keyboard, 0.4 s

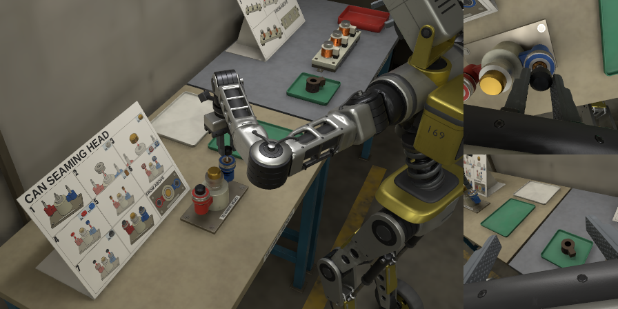R 478 681 1502, -93 34 -12, -16 -9 98, 110. L -20 853 1035, 0 100 0, 85 0 53, 27. Base. Camera 1004, -1 65 76, 100 1 0

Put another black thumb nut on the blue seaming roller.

L> a1 f8 s1 x27
